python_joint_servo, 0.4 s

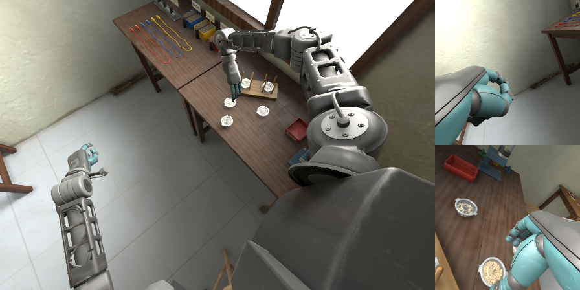R joints 56 72 -77 62 -71 100 28, 378 -582 112, 1 1 -100, -75 66 0, 75, tips 14 2 125, 21 91 126, 4 92 125, -13 112 120. L joints 46 13 -49 64 30 -37 19, 719 22 126, 25 -21 -95, -88 35 -31, 0, tips 33 -78 95, 29 -110 122, 6 -40 64, -10 -38 59. Torso joints 410. Base. Camera 186 -49 768, 17 -32 -93, -88 -47 0
right.servo_j([0.984, 1.259, -1.348, 1.086, -1.246, 1.752, 0.488])
right.gripper.move(0.075)
right.move_thumb(0.014, 0.002, 0.125)
right.move_index(0.021, 0.091, 0.126)
right.move_middle(0.004, 0.092, 0.125)
right.move_ring(-0.013, 0.112, 0.120)
left.servo_j([0.799, 0.224, -0.861, 1.125, 0.521, -0.640, 0.340])
left.gripper.move(0.000)
left.move_thumb(0.033, -0.078, 0.095)
left.move_index(0.029, -0.110, 0.122)
left.move_middle(0.006, -0.040, 0.064)
left.move_ring(-0.010, -0.038, 0.059)
torso.move(0.410)
base.move(0.000, 0.000, 0.000)

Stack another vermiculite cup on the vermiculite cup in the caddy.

right.servo_j([1.013, 1.180, -1.466, 1.135, -1.396, 1.717, 0.274])
left.servo_j([0.799, 0.224, -0.861, 1.127, 0.521, -0.642, 0.341])
left.move_thumb(0.032, -0.079, 0.095)
left.move_index(0.029, -0.109, 0.122)
